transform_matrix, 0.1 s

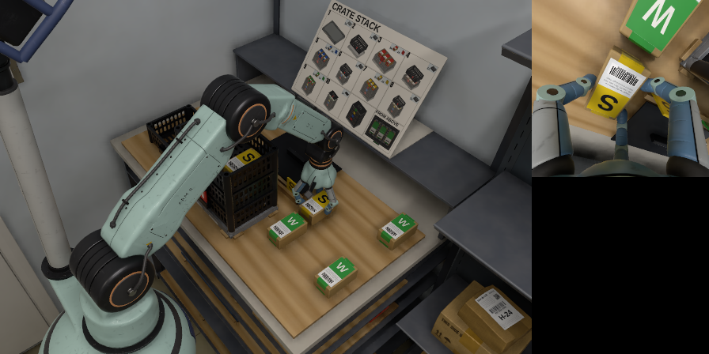R 571 55 60, 0 0 -100, -1 100 0, 64, tips 0 -45 147, 31 21 145, -31 22 146. Base. Camera -100 -584 1091, 43 55 -71, 79 -61 0
matrix: -1.000 -0.011 -0.001 0.571 -0.011 1.000 0.005 0.055 0.000 0.005 -1.000 0.060; gripper: 0.064; thumb: 0.000 -0.045 0.147; index: 0.031 0.021 0.145; middle: -0.031 0.022 0.146
base: 0.000 0.000 0.000

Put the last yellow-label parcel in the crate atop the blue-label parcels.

matrix: -1.000 -0.011 -0.002 0.569 -0.011 1.000 0.005 0.058 0.002 0.005 -1.000 0.097; gripper: 0.050; thumb: 0.000 -0.029 0.143; index: 0.026 0.010 0.143; middle: -0.026 0.009 0.144
